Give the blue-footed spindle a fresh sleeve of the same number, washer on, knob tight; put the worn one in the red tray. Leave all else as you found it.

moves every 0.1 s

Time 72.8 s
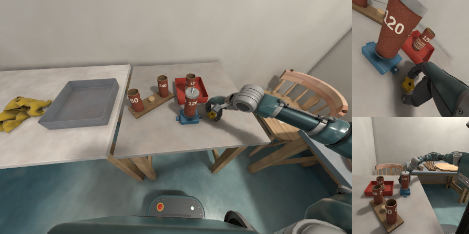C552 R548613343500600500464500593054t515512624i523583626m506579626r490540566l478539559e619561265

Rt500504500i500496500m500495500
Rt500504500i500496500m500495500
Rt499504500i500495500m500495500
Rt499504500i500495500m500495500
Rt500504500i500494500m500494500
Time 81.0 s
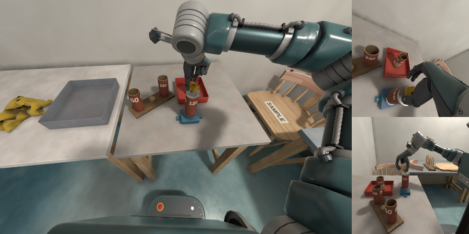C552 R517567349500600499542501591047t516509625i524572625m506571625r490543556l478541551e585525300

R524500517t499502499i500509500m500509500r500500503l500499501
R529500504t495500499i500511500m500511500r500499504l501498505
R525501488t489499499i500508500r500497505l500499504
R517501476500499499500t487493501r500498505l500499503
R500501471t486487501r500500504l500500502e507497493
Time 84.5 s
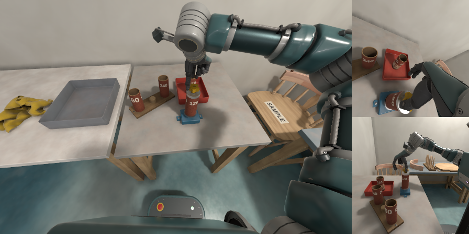C552 R519568353500600499542501591071t517497624i523583625m506583625r490541566l478540559e586526300

R528502502t498512500
R526502487t491513500e523502484
R519501476t486514501e520498484
R507501473t477513502e510500492
R496501475t469508502e499499500
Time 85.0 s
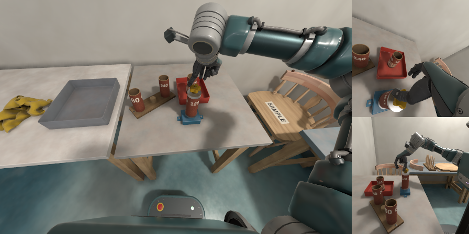C552 R525568347499600500545500590055t544513621i523583625m506583625r490541566l478540559e593526294

R487502485t465503502e491498506
R484502497t468507500e486497509
R489502496t477509497
R496501487t485509498
R500500488t493506499
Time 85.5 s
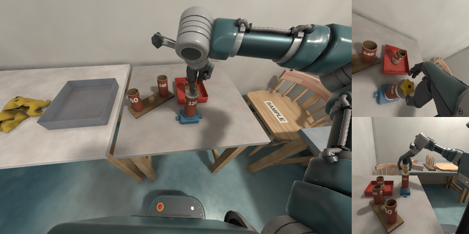C552 R519569342500600499543501590052t501516622i523583625m506583625r490541566l478540559e588524297

R500499494t508498502
Rt514494502
Rt513494502
hold
Rt503498500
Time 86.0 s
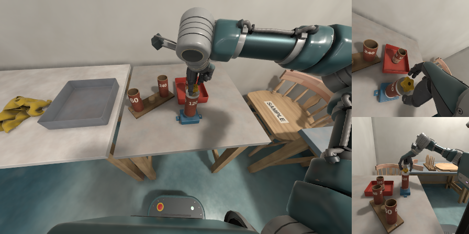C552 R519568341500600500542500591057t514511624i523583625m506583625r490541566l478540559e588524297

hold
hold
R500499503
R501499508
R496499516
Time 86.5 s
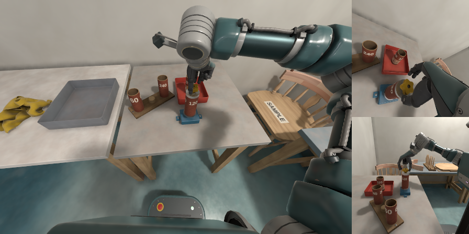C552 R519568344500600499542501591058t514510624i523583625m506583625r490541566l478540559e588524297

R491500522
R496500525
R506500524t502507501
R518500516t500510501
R526501505t496511501
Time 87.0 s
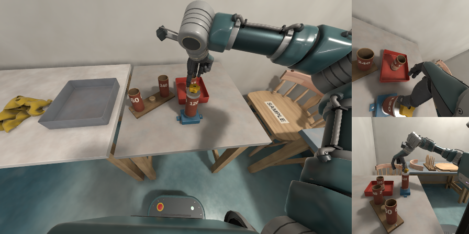C552 R522568354499600499543501590061t526507625i523583625m506583625r490541566l478540559e587526299

R525501491t491510500e523502485
R520502479t486505500
R506502473t486496499
R491501473t490491500
R479500482t495489500
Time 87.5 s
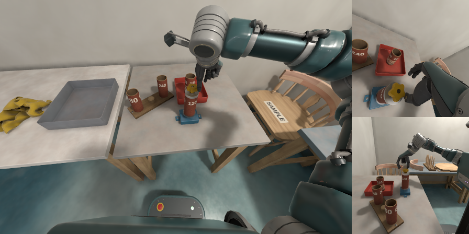C552 R525569345500600500542500591052t509516624i523583625m506583625r490541566l478540559e593526294

R474500493t499491500
R476501506t504492500
R481500516t509495501
R494500523t510500501e492499505
R503500524t510506501
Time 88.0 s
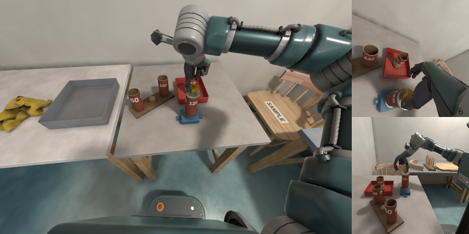C552 R518569351500600499542501591069t514499624i523583625m506583625r490541566l478540559e585525300

R498500515t507511501
R489500501t502513500
R489499484t499509500
R494498472t498502500
R506498470t497499500
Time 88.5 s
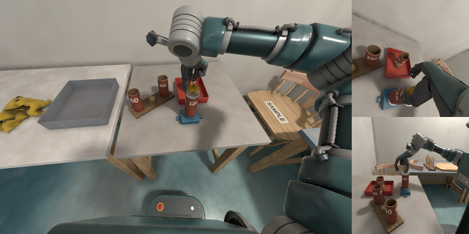C552 R515569346500600500542500591056t517511624i523583625m506583625r490541566l478540559e583525300

R514499475
R511500485
hold
hold
hold
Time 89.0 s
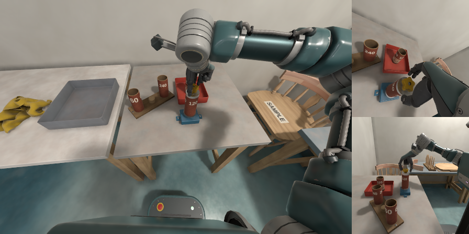C552 R518569341500600500542500591058t515510624i523583625m506583625r490541566l478540559e588525297

hold
R500499499
hold
hold
hold
R501499503
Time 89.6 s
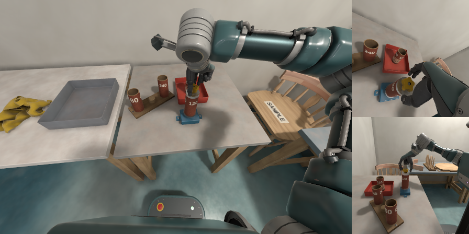C552 R519569341500600500542500591058t515510624i523583625m506583625r490541566l478540559e588525297

R502498508
R497499514e496498502
R491500518
R493499521
R501500522t501505501
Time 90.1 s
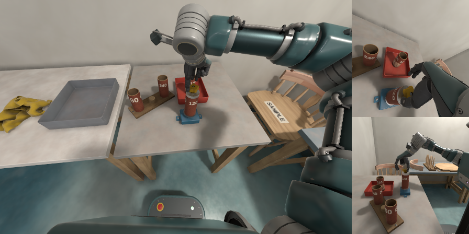C552 R517568349500600499542501591065t514503624i523583625m506583625r490541566l478540559e585525300

R511500519t501510501
R518500513t498511501
R524500511t495516500
R526501505t490513499
R525501489t488509499
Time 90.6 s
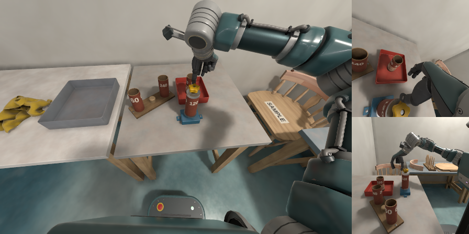C552 R526568356500600499543501590054t517514624i523583625m506583625r490541566l478540559e590527297

R518499473t497499500e523500482
R502498465t501495500e514496487
R486499466t502494500e500495498
R471500477e485494510
R465500489e476493516
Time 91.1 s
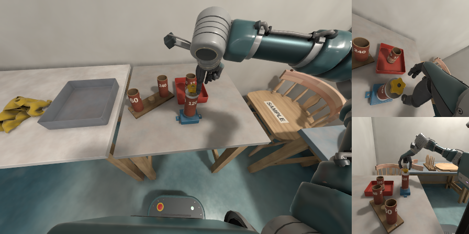C552 R524568342500600500542500591057t515511624i523583625m506583625r490541566l478540559e593525294

R476500496
R492500498
hold
hold
hold
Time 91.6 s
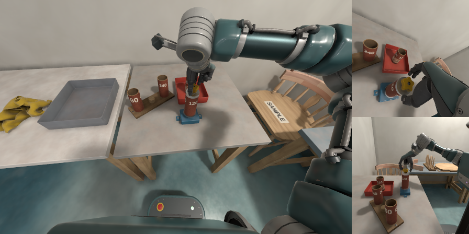C552 R519568341500600500542500591057t515511624i523583625m506583625r490541566l478540559e588524297

hold
hold
hold
R498500499500477500500t500506500i500495500m501496500
R498500499500454500500
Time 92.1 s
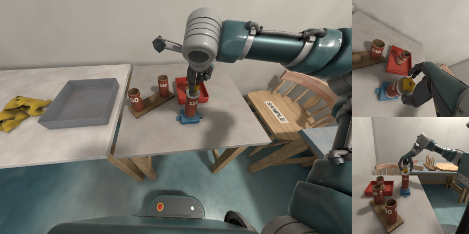C552 R519569341500600499521501598052t515513624i523581626m506581625r490541566l478540559e591525295

R500499499500445501500i500495500m500496500e538523475
R499499499500445501500t500504500i500495500m500496500
R497500500501448501500t500504500i500495500m500496500
R497500500501451501500i500495500m500496500
R498499500501466501500t500503500i500501500m500496500e508511494
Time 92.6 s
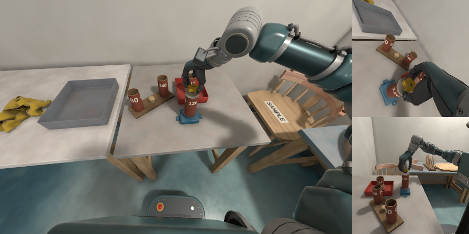C552 R518569341501600500433501574040t515519624i523573626m506575625r490541566l478540559e605537286

R499499499501485501500t500503500i500502500m500496500
Rt499499500m500496501
Rt499501500i500498500m500500501
Rt500506499i500495499m500498499r500500499
Rt500510498i500494499m500497498r500500497l501500497
hold
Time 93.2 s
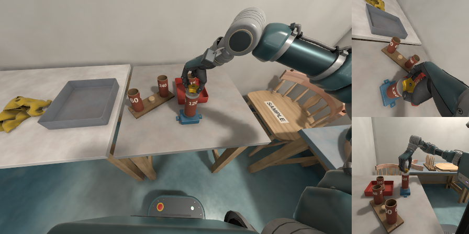C552 R518569341500600500428500569037t516520624i524572625m506573625r490541565l478540558e606538285

Ri500496500m500495499r500500497
Rr500500497l501501498
Rl501501498
R499499500500512500500r500500497l500500498
R499500499499529500500i499497499l500500498
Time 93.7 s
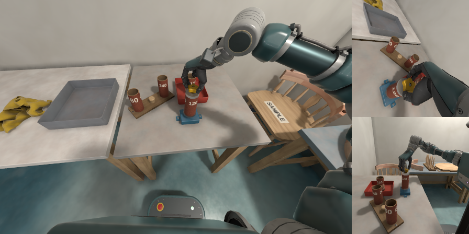C552 R518569341500600500433500574036t515521624i524571625m507573625r490541560l479540554e606537285

R499499499500539500500t501509499r500500497l500500498
R499499500500542499500t503509499i499497499m499494498l500501498
R500499500500543499500t504510499m499493498r499501498e480480514
R501500499500542499500t505511498i499496499m499491497l500501499
R499499498501530500500t507512498i499495499m500493498r500501499l500501499
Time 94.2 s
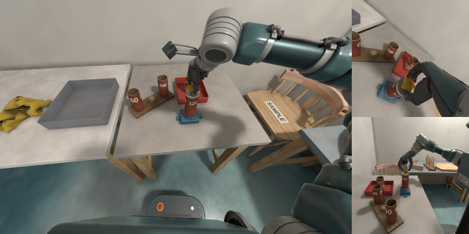C552 R518569341500600500502500600036t511522624i524572625m506572625r490541557l478541552e597528291

Rt509511498i498494499r500501499
R499499498500504500500t506511498
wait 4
Rt505514497i499493498m499491497r500501500
R498499498t506525493i498487497m499486495l500499501
Rt506531490i498484496m499482494
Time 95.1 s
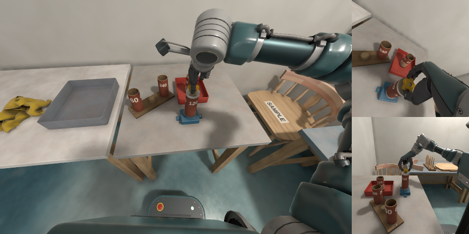C552 R518569341499600500514500599034t515523624i524571625m506573625r490543556l478541551e595527293

hold
R498499498500506500500t507531489i498483495m499481493l500501499
R499499498500511499500r500500499
R499500499499514499500
R499499498499515500500
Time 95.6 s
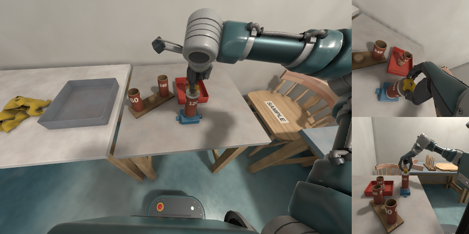C552 R518569341500600500529500596033t511524624i525569625m507574625r490543556l478542551e592525295

R500499498500515500500t512532489i497485496m499480493
R500499498500514500500
R500499497500510500500t516532489e493494503
hold
Rt518532489i496485496m498478492
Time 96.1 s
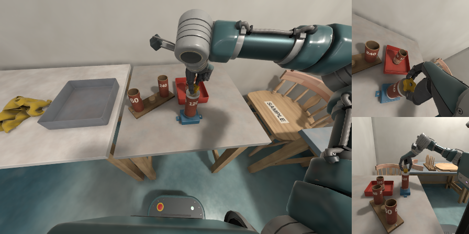C552 R518569341499600501542500591033t509524623i526569625m507574625r490543556l478542551e588523297

hold
Rt519532488
hold
Rt520533488
hold
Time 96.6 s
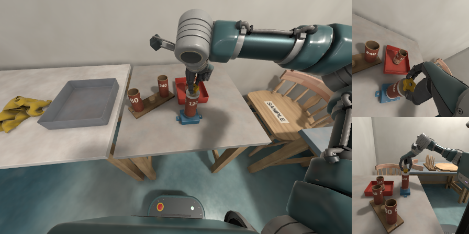C552 R518569341499600501542500591033t511524624i526569625m507574625r490543556l478542551e588523297

Rt520533488i495484495
R500500498
Rt519534486i496483494m498477491
R500500498t518535486i496482494
R499499498
hold
R499499498499504500500
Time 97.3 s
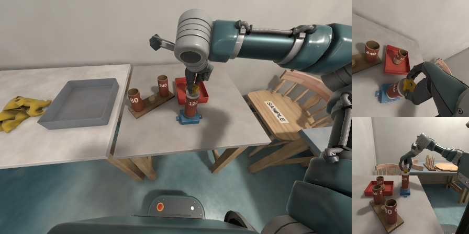C552 R517569341500600501542500591033t513523624i524569625m507574625r490543556l478542551e588523297

R499499498499508500500
R499500498500512499500e489491503
R499500498500514499500e487484501
R499499498500515500500e486481500
R500499497499515500500e486481499
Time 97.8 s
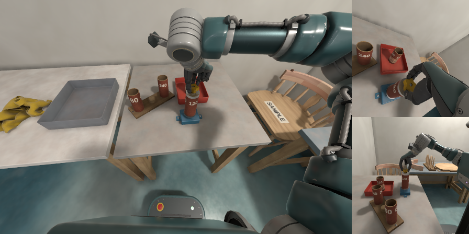C552 R517569341500600500556500583034t513523624i524569625m507574625r490543556l478542551e583518297

R500499497499515500500e486483499
Rt502533487i498484495m498480493
R501499494500505500500t491522491
Rt489509496m499483494
Rt490510497i498486496m499479493
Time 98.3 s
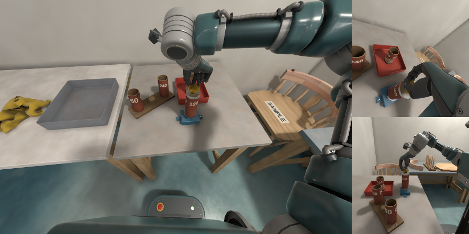C553 R517569341499600501567499575003t530549616i523563624m506571625r490543556l478542551e580513296

hold
Rt490511496i498486496
Ri498486495m499479492
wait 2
R499500496t491505497i498490496m499482493r500500501l501499501
R498500500t488485505i499504500m499497498r500499504
